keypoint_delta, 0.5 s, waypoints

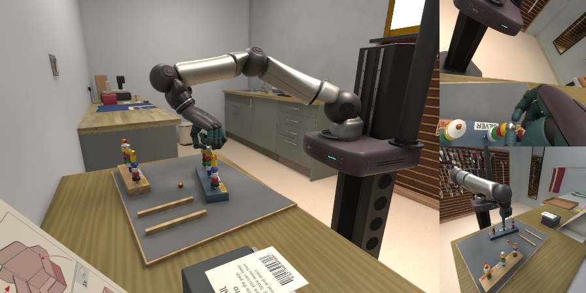R -36 215 648, 0 100 0, 98 0 -22, 6, tips 18 32 107, 18 62 108, 6 43 74, -10 40 66, -22 39 60. Base. Camera 334, -1 30 96, 100 2 0

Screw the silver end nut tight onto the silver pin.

R500501500508499508488500493t501509495i502488495m500500498r500500499l501501499 B500500500
